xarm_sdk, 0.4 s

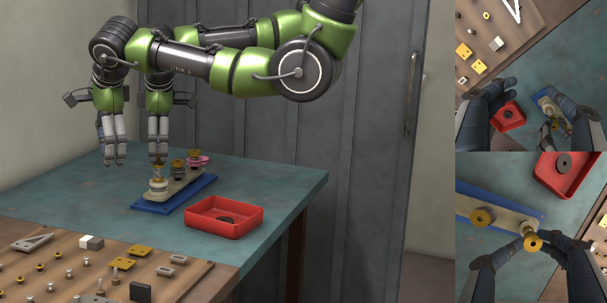R 568 58 114, -7 16 -98, -44 88 18, 18, tips 0 -18 143, 12 17 145, -12 18 145. L 600 199 154, 0 0 -100, 73 -68 0, 46, tips 0 32 146, 12 -31 146, -12 -31 147. Base. Camera -100 1277 560, 37 -88 -30, -92 -39 2
right.set_servo_cartesian([568.0, 57.8, 114.4, 169.7, 0.5, -153.3])
right.set_gripper_position(123)
right.move_thumb(0.0, -17.5, 142.9)
right.move_index(11.5, 17.2, 144.6)
right.move_middle(-11.5, 18.3, 145.2)
left.set_servo_cartesian([600.0, 199.3, 153.7, -180.0, -0.1, 47.2])
left.set_gripper_position(307)
left.move_thumb(0.0, 32.0, 145.5)
left.move_index(11.5, -30.7, 146.5)
left.move_middle(-11.5, -30.8, 146.8)
base.move(0.0, 0.0, 0.0)

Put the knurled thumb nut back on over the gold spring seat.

right.set_servo_cartesian([564.5, 57.9, 113.3, 169.9, 0.0, -217.5])
right.set_gripper_position(23)
right.move_thumb(0.0, 19.6, 119.6)
right.move_index(11.5, -14.8, 127.6)
right.move_middle(-11.5, -15.0, 127.3)
left.set_servo_cartesian([600.2, 199.4, 153.5, -180.0, 0.0, 47.2])
left.move_thumb(0.0, 32.0, 145.4)
left.move_index(11.5, -30.8, 146.4)
left.move_middle(-11.5, -30.9, 146.7)
base.move(0.0, 0.1, 0.0)
